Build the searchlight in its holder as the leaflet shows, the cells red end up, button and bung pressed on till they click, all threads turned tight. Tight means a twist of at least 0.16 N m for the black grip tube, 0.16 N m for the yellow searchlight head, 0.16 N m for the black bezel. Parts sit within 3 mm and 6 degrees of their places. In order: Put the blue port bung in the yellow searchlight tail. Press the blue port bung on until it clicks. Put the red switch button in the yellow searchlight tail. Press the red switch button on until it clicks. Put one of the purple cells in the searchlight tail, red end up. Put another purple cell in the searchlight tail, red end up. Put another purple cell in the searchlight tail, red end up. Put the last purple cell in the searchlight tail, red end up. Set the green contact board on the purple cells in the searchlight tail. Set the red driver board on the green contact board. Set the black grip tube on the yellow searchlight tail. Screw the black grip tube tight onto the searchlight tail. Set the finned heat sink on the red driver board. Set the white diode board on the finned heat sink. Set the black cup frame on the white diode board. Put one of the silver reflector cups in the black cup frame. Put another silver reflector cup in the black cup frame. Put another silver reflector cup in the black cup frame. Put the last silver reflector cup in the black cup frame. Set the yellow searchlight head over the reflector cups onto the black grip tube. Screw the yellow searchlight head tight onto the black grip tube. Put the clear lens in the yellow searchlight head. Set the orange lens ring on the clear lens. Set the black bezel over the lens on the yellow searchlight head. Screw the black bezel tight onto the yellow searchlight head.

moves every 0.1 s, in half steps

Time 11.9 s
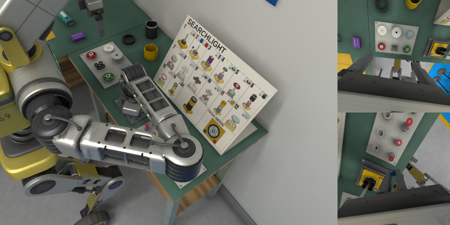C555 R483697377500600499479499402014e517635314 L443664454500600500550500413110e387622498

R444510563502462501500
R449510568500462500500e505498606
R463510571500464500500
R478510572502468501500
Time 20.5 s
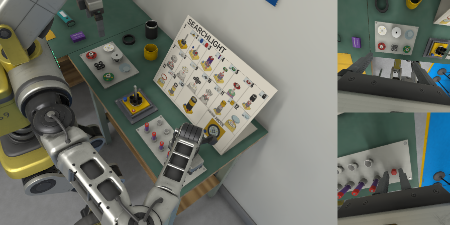C555 R524711337500600500559500419027e493639273 L443664454500600500550500413110e387621498

R500510500
R500504500
hold
R500500500500498500482
R500500500
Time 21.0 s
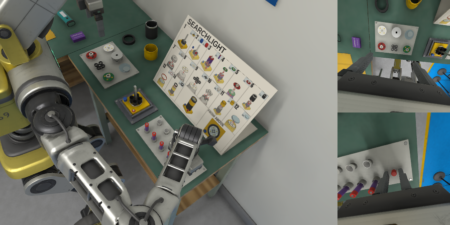C555 R524712337500600500559500419025e494639273 L443664454500600500550500413110e387621498

hold
hold
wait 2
R500488500
R500470500
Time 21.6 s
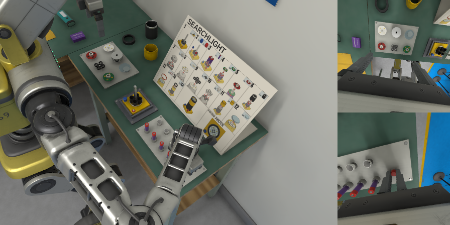C555 R524711337500600500559500419013e493639273 L443664454500600500550500413110e387621498

R498444503
R491426511
R473430533500496500500
R452448558500490500500e528484527 Le500502500
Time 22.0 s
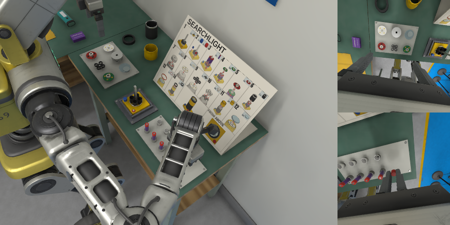C555 R521697340500600500560500420013e493637273 L443664454500600500550500413110e387621498

R440472574500484500500e542482544
R436492581500482500500
R434502582499482502500
R434502582502484501500
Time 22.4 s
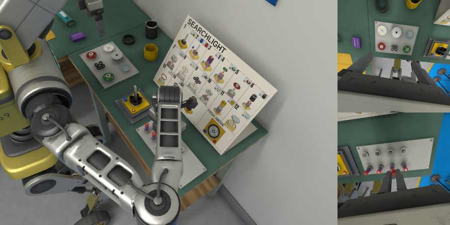C555 R507693357500600499570499428013e504634286 L443664454500600500550500413110e387621498

R432500581502484501500
R432500581500482500500
R434500582500482500500e542490610
R434502582502482501500e532490612
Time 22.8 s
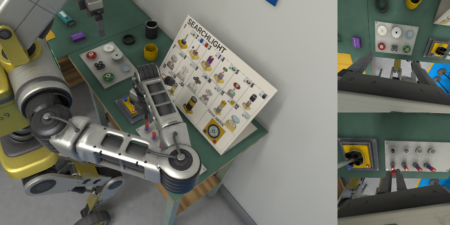C555 R493693375501600499579499438013e515633307 L443664454500600500550500413110e387621498

R438506578502484501500
R446514568502486501500
R462528548502490501500
R478540527
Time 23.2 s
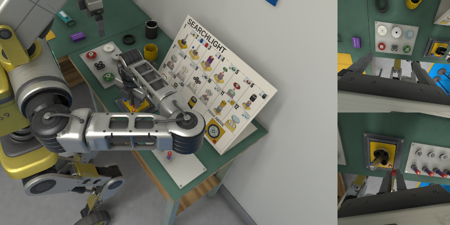C555 R482696389500600500584500446013e518634328 L443664454500600500550500413110e387621498

R489536512
R497522505500500500500
R500510500
hold
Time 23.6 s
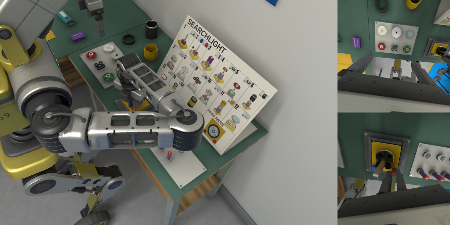C555 R480702391500600500585500447013e518637331 L443664454500600500550500413110e387621498

R501500498
hold
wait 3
R500502500
R502506501
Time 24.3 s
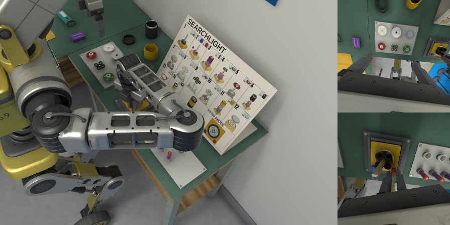C555 R480703391500600500585500447013e518637331 L443664454500600500550500413110e387621498

R502510501
R500512500
R500510500
R500508500
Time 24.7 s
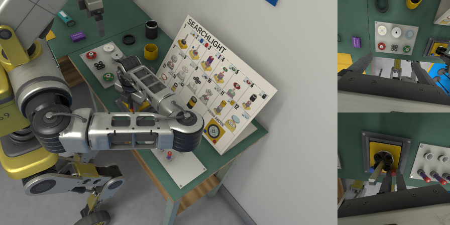C555 R480705391500600500585500447013e518638331 L443664454500600500550500413110e387621498

R500506500
R500504500
hold
hold
R500500500500500500510
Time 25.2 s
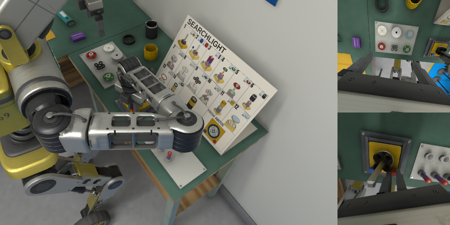C555 R480706391500600500585500447013e518639331 L443664454500600500550500413110e387621498

R500500500500500500507
hold
hold
R500498500
R500490500
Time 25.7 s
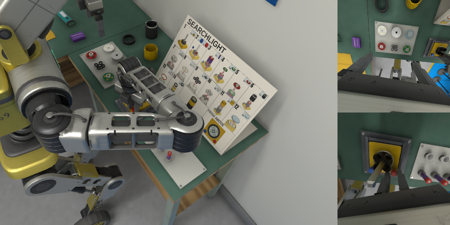C555 R480706391500600500585500447020e518639331 L443664454500600500550500413110e387621498

R500482500
R500486500
hold
hold
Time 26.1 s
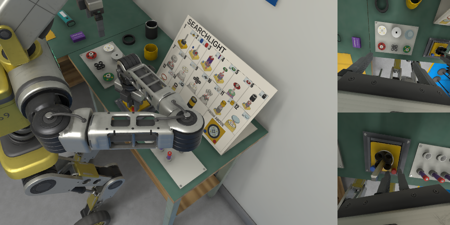C555 R480703391500600500585500447020e518637331 L443664454500600500550500413110e387621498

R500500500500500500480
hold
hold
hold
hold
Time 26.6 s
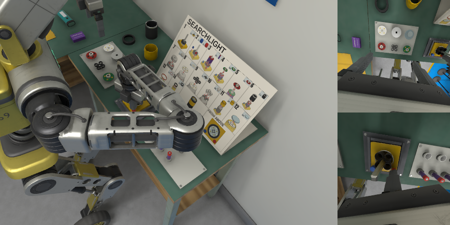C555 R480703391500600500585500447000e518637331 L443664454500600500550500413110e387621498

R500506500
R501512498
R501516498
R501518498
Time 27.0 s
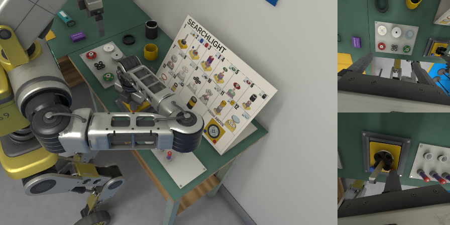C555 R480704391500600500585500447000e518638331 L443663454500600500550500413110e387621498

R499522497
R502524497
hold
R502526497
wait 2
R501512498
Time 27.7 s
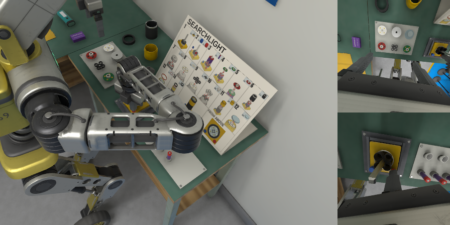C555 R480705391500600501585500447000e518639330 L443664454500600500550500413110e387621498

R499500497
R500490496
R505480491500498500526
R520476472500496500500e499476461
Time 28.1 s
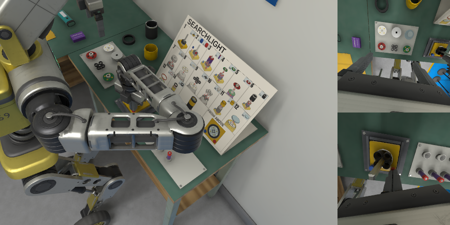C555 R480702390500600500585500447016e518637329 L443664454500600500550500413110e387621498

R535478449500494500500
R541480438500494500500
R540482440500494500500
R533484450500494500500
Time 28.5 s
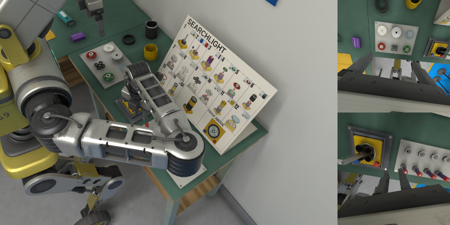C555 R489698378500600501587500451026e516634312 L443664454500600500550500413110e387621498

R527488460
R518498476498498499500
R509506489
R502508497
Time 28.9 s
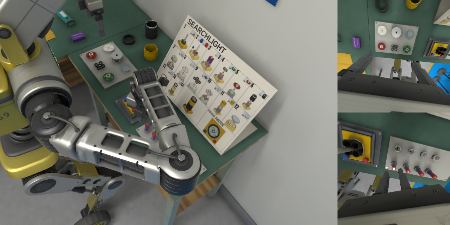C555 R493697372500600500588500453026e514634303 L443664454500600500550500413110e387621498

hold
R500500500
hold
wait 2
R500510500
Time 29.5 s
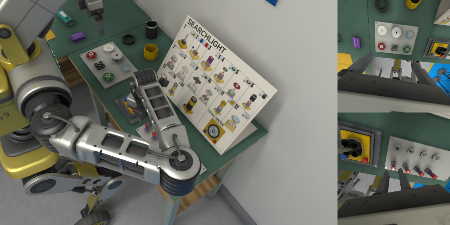C555 R493697372500600500588500453026e514634303 L443664454500600500550500413110e387621498

R502520501
R500528500
R500530500
R500524500
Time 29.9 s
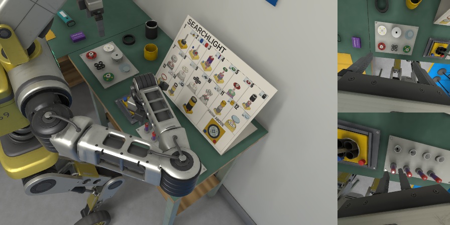C555 R493703372500600500588500453026e514637304 L443664454500600500550500413110e387621498

R500516500
R500508500
R500504500
hold
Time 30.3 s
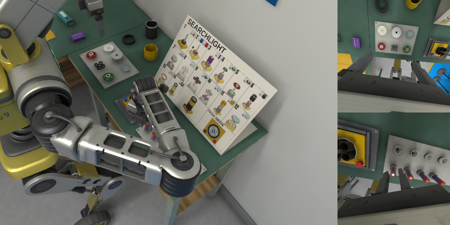C555 R493705372500600500588500453026e514638304 L443664454500600500550500413110e387621498

hold
R500500500500500500483
hold
hold
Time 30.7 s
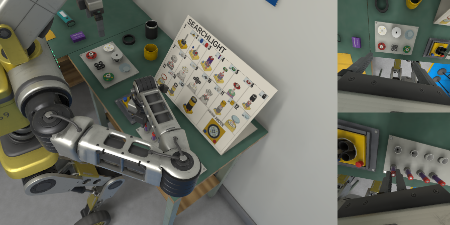C555 R493705372500600500588500453013e514638304 L443664454500600500550500413110e387621498

hold
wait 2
R500488500
R499476502
R493460512500498500500
